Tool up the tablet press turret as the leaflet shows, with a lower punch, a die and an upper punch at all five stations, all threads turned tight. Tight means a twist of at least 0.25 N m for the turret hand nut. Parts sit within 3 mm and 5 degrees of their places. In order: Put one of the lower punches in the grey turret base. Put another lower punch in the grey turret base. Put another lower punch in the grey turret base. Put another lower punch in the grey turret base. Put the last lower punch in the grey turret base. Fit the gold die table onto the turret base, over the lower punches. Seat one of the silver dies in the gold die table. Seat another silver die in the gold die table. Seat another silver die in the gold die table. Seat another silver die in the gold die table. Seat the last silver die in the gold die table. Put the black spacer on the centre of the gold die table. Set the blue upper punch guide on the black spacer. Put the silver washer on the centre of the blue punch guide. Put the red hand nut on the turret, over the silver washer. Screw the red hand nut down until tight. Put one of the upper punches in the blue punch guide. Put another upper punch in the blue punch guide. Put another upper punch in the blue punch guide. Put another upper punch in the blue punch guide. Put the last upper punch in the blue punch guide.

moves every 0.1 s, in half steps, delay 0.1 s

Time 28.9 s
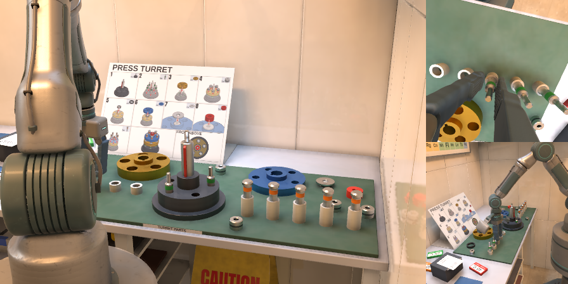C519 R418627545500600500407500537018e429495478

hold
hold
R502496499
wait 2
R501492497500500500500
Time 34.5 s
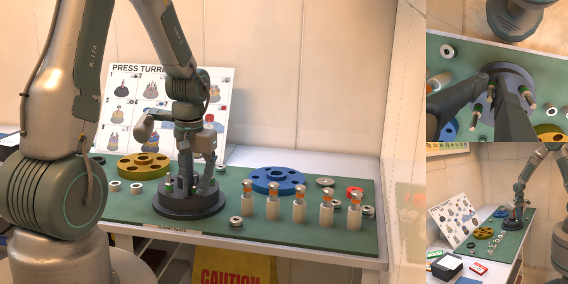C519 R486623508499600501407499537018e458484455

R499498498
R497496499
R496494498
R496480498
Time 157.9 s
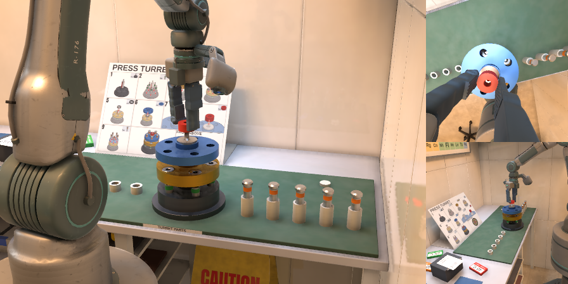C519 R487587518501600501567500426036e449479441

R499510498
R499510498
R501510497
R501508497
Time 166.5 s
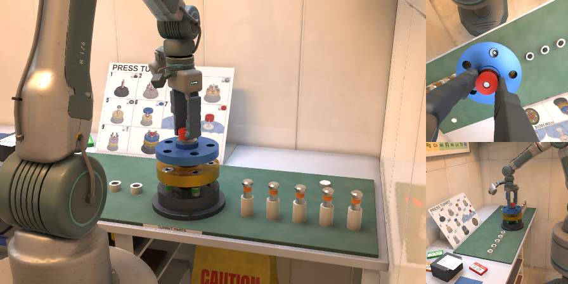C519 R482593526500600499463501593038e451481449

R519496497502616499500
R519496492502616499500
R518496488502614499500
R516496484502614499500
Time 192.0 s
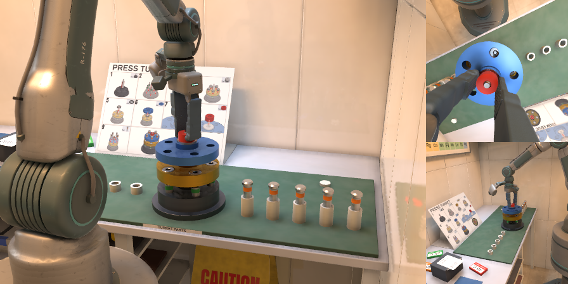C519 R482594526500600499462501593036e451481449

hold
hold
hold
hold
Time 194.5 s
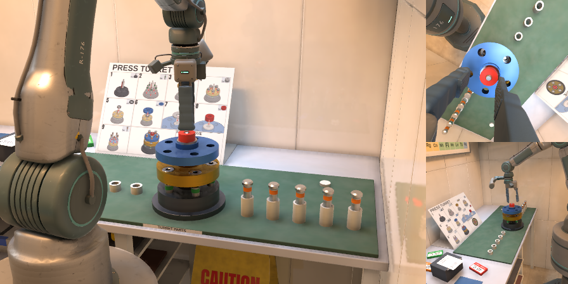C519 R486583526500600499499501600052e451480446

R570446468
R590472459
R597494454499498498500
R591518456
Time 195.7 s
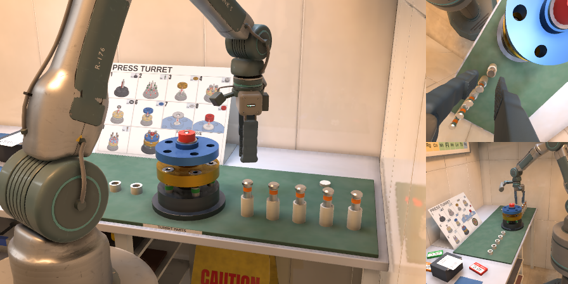C519 R518605510499600498494502600037e467486452

R499536498
R499522498
hold
hold
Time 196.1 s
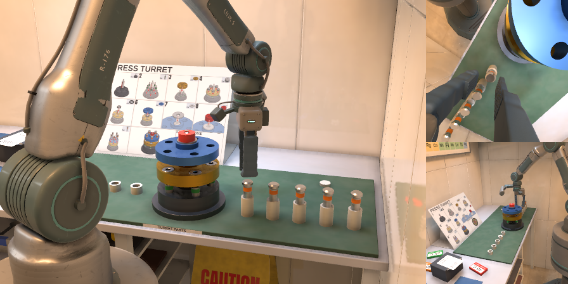C519 R518610510499600499494501600037e469487454

hold
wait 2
R497506499
R497520499
R497532499502500499500
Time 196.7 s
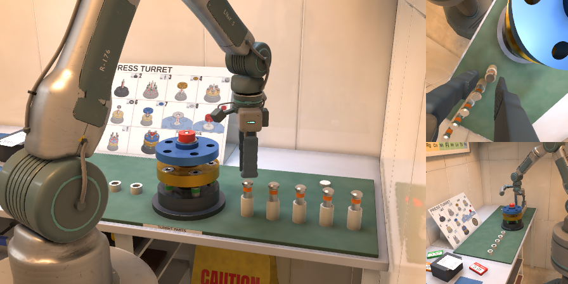C519 R518612510500600499494501600037e470488454

R499534498
R499528498
R500520500502502499500
R498512497502502499493
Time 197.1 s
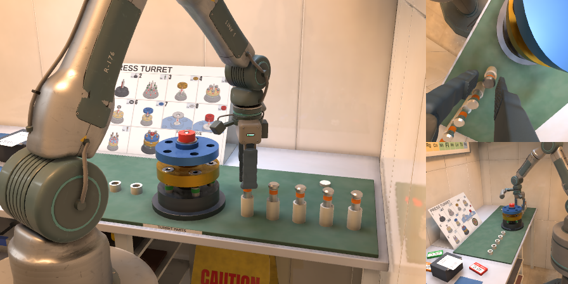C519 R518618510500600500495500600037e472489457

R498504494
R499500491500500500478
R499498496
hold
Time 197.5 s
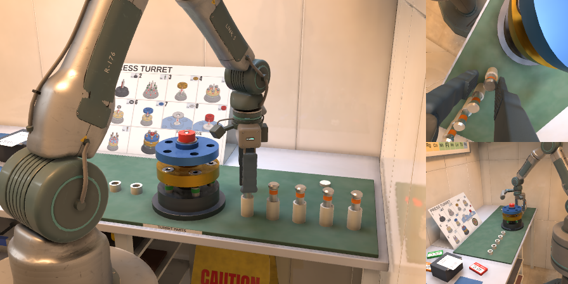C519 R518619509500600500495500600037e472489457

hold
hold
hold
hold
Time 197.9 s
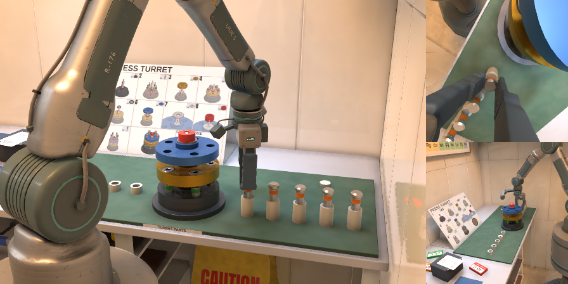C519 R518619509500600500495500600024e472489457

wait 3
R499482498
R499456498
R499422498
R497396499
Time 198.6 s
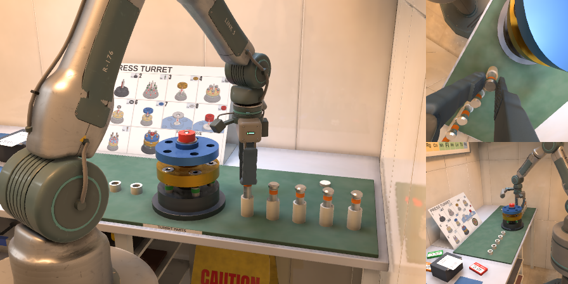C519 R518612509500600500495500600024e469487453

R495382503
R490378507
R480382513500500500500
R465388523503500501500
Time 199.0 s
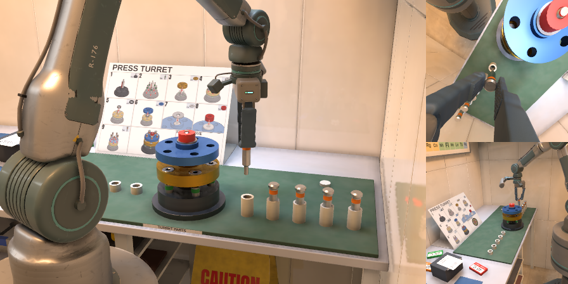C519 R517588511500600501495499600024e461482445

R447412536
R432448546
R428482551
R436502545501500502500
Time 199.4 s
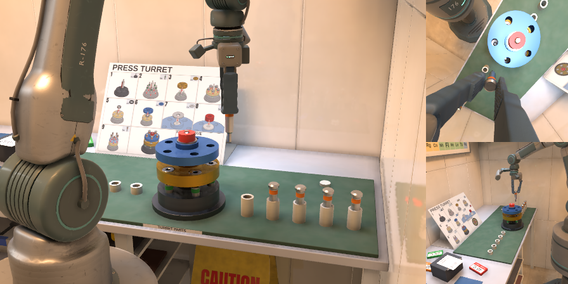C519 R505576520501600501495499600024e455480443

R452512532
R469516518
R484514508
R494506502
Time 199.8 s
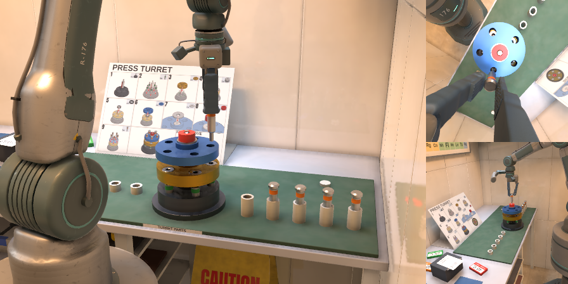C519 R498580525500600502496498600024e454481446

hold
R499496498
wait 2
R499498498
R499502498501500497500
R499510498
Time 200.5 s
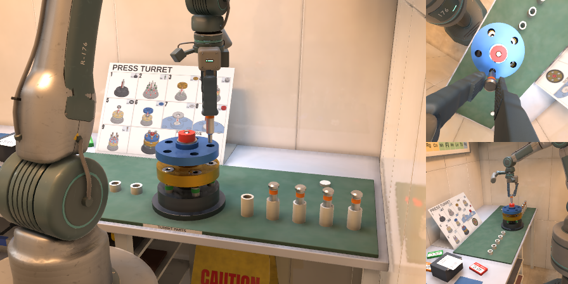C519 R497580525500600502496498600024e454481446

R499518498
R498524497
R498526497
R499526498
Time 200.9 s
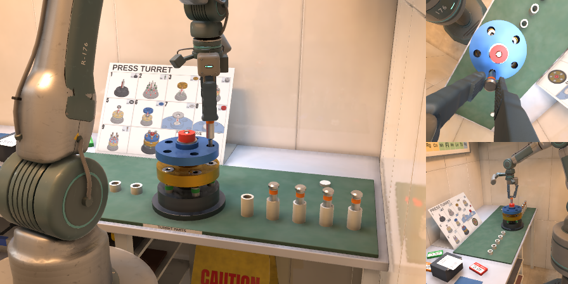C519 R497584525501600502495498600024e454481447

R499528498
R501528497
R501528497
R499524498
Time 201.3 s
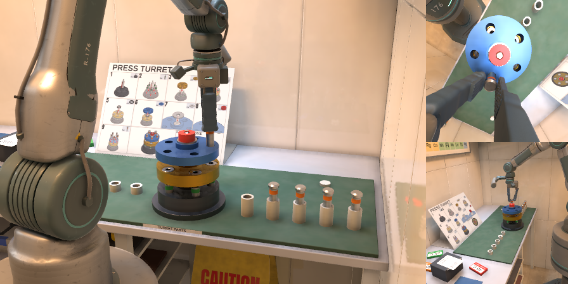C519 R497591525501600502495498600024e456482449

R499522498
R499514498
hold
R499498498
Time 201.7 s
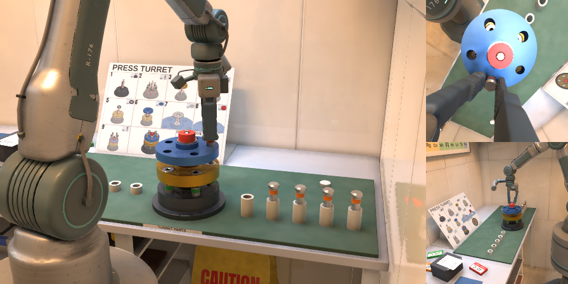C519 R497595525501600502495498600024e456483451

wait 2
R499498498500500500510
R500496500
R498494501
R498492501
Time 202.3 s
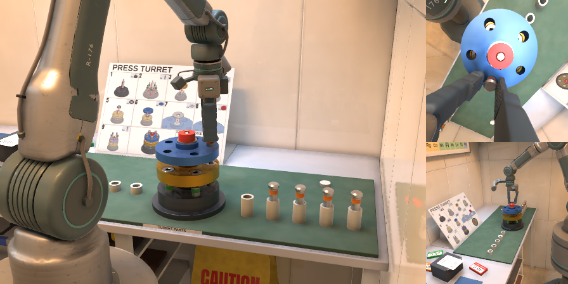C519 R497595525501600502495498600034e456483451

R498478501
R500454500
R512430492500496500500
R533418478500488500500
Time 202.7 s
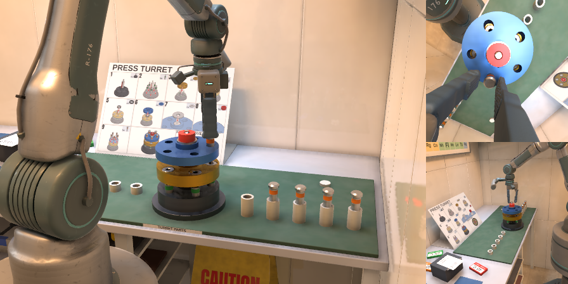C519 R497589525501600502495498600034e455482448

R562428463500482500503
R586454449498480501500
R599486443498478501500
R601514442497478499500
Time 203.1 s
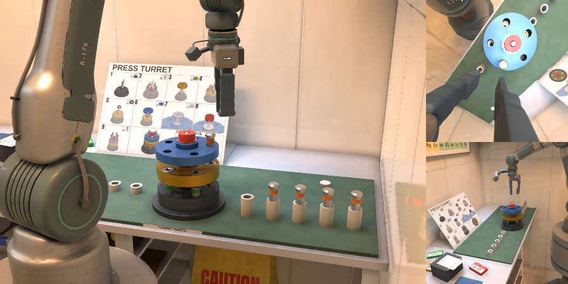C519 R511577518500600502483498599037e458481444

R591542449497478499500
R572574457497478499500
R549594469497478499500
R530600480496480498500
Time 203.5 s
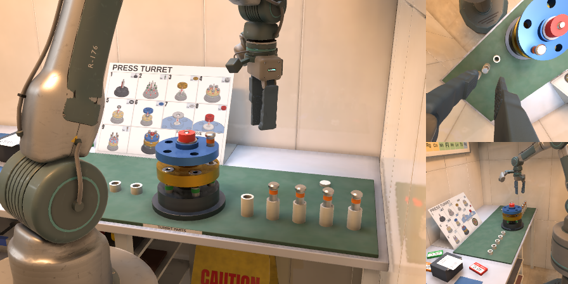C519 R528588508499600501468499595037e468484447

R517590489498484497500
R507578493499486498500
R501560494499488498500
R499542498499492498500
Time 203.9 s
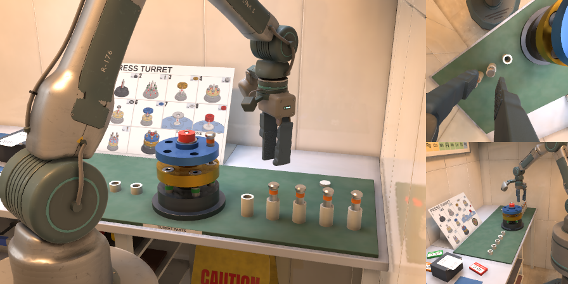C519 R531605506499600500457500590037e474488452

R497524499
R497510499502498499500
hold
hold
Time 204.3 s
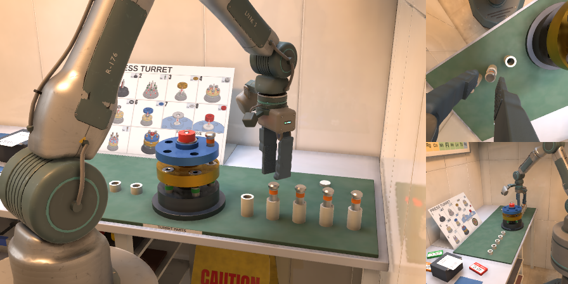C519 R531610506500600500454500589037e475489453

hold
hold
R499508498
R499530498
R499544498500502500500
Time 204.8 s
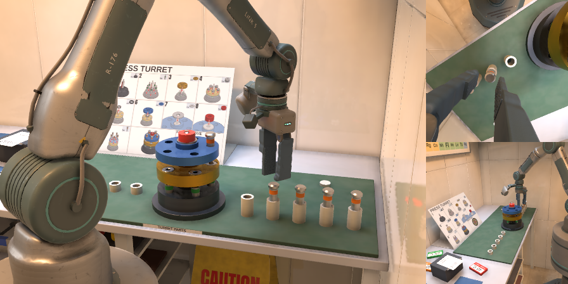C519 R531613506500600500454500589037e476490454

R497540499
R498524497500502500493
R498510494
R501500494502500499478
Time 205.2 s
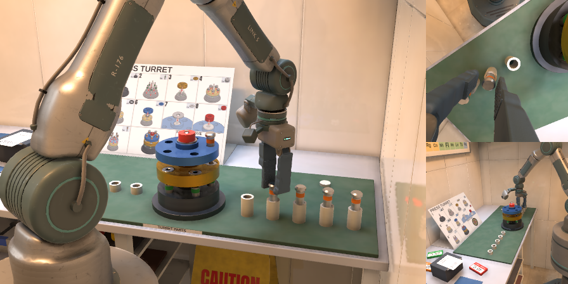C519 R531619505499600499455500589034e478492456

hold
R499496498
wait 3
R499482498
R499458498
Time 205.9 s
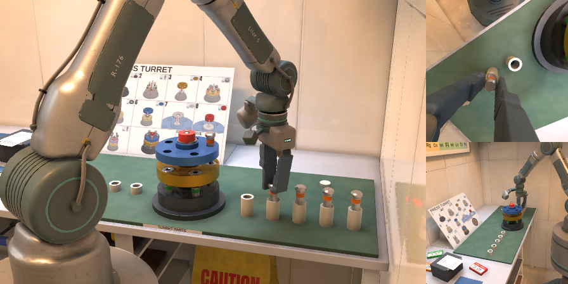C519 R531619505500600500455500589024e478491455

R499426498
R497404499
R491392501500496500500
R481386503500494500500
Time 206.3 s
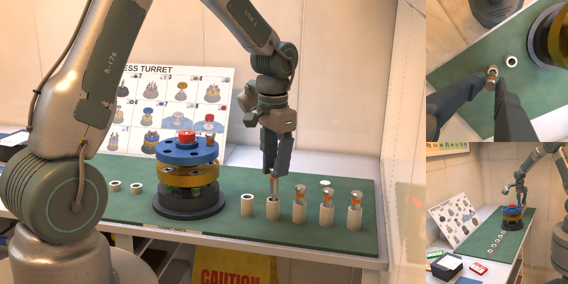C519 R531604505500600500455500589024e471486449

R465390505498492501500
R445400508500492500500
R426418511501492502500
R408436514501492502500
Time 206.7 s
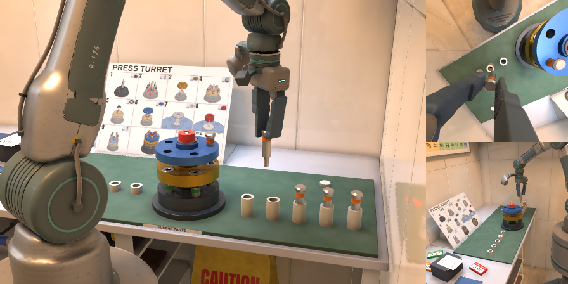C519 R523583506500600501450500587024e460481442

R395458515499492503500
R387478515499492503500
R384490517502490503500
R386496516502490503500
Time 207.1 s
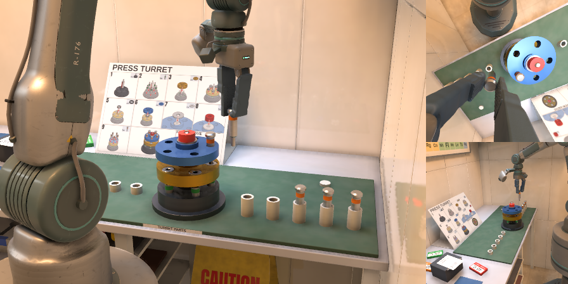C519 R503576510500600501445499584024e450478436

R390500516502492503500
R398504513499494503500
R411508511499494503500
R427508510501494502500
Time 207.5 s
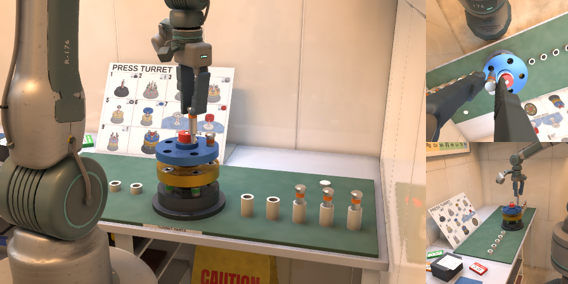C519 R482576513499600501441499581024e445477432

R447512507502494503500
R463514503
R478512500
hold
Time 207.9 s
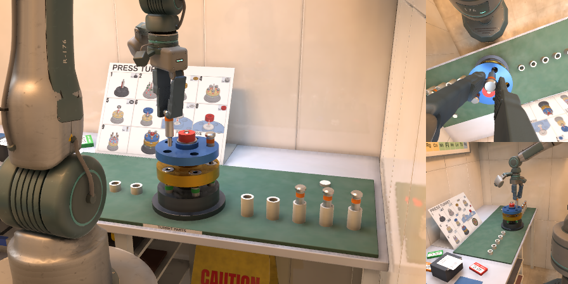C519 R472579515498600502438497579024e443477432

hold
hold
hold
hold
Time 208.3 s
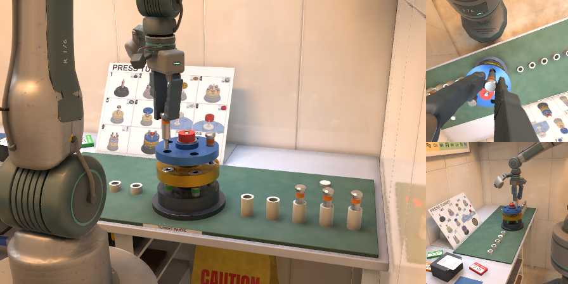C519 R471580515497600502438497579024e443477432

R502500499501500497500
R500504500499500496500
R500512500499500496500
R500518500
R501524497
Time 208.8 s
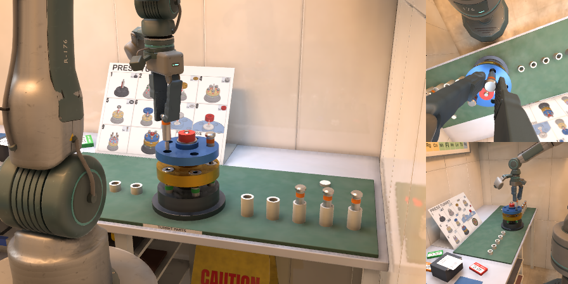C519 R471582515500600501438499579024e444477433

R501526497
R501528497
R499528498
R498528497
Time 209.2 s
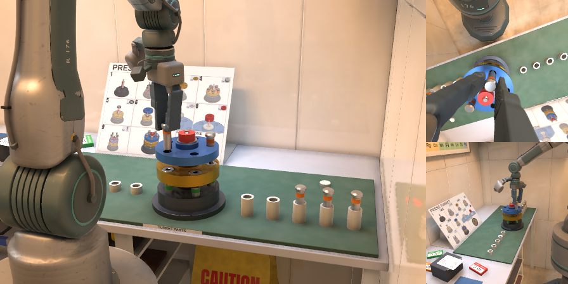C519 R471588515500600501438499579024e444477436

R499526498
R501524497
R501522497
R501516497
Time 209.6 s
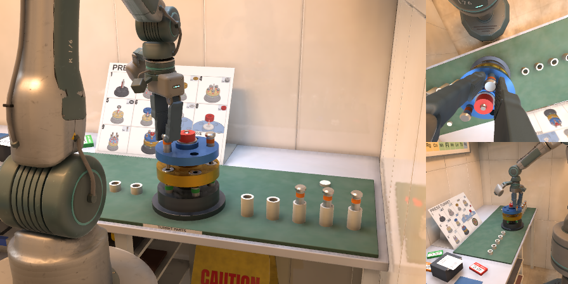C519 R471594515500600501438499579024e445478438

hold
hold
R499500498500500500510
R497498499
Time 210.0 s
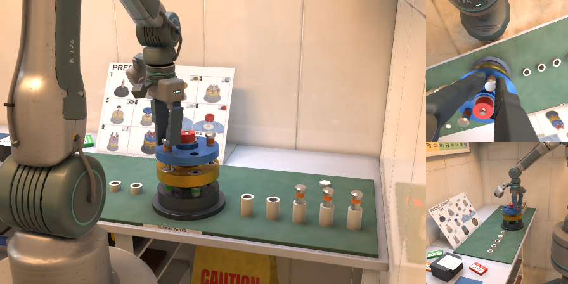C519 R471595515500600501438499579024e446478439

R497496499
R498492501
R498488501
R497468499
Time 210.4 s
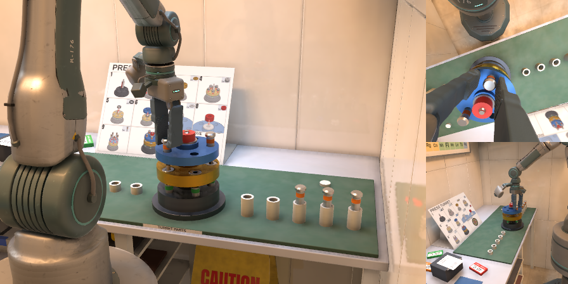C519 R471594516500600501438499579034e445478439

R503446498
R529428493
R557428488500504500503
R587444483500506500500
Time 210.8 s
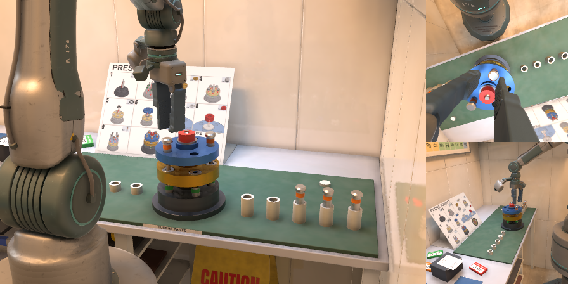C519 R476582515500600502439499579034e445477433

R604464479500508500500
R613480478497508499500
R614488479497508499500
R615494481499506498500
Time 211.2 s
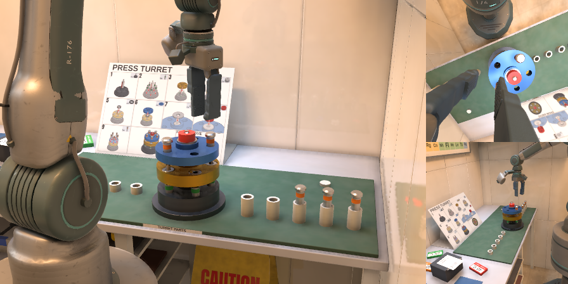C519 R498577511499600501443498582037e450478436

R615498478499506498500
R614506476498506497500
R614516479498508497500
R609530480499508498500
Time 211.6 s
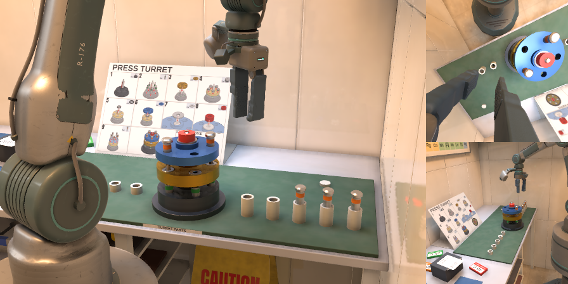C519 R521578507499600501447499585037e460481441

R603544481499506498500
R591562482499506498500
R577576485498506497500
R555586489498506497500
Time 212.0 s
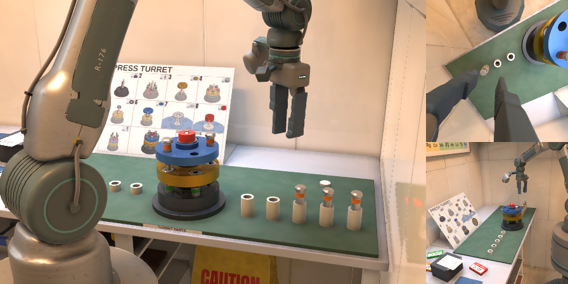C519 R540590503498600500451499587037e473486447

R536586493499506496500
R519576497501506497500
R509564496
R502548499
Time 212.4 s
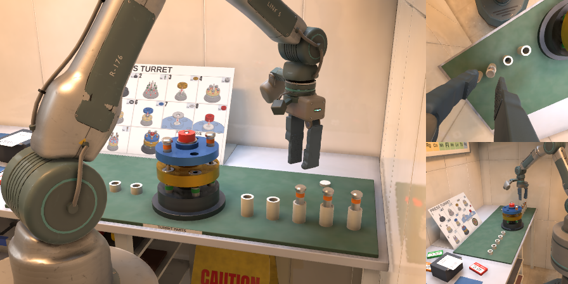C519 R546605502499600500454500589037e481491452

R499534498499502498500
R498514501
hold
R497498499
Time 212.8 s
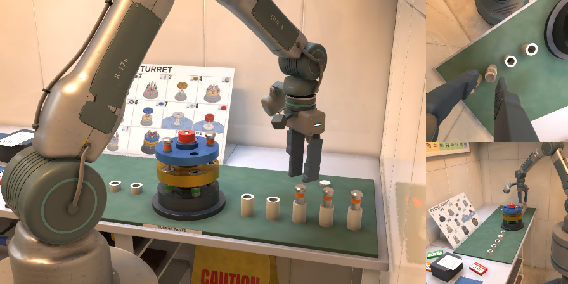C519 R546610502500600499455501589037e483493453

hold
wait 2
R497506499
R496520498
R496532498503502501500
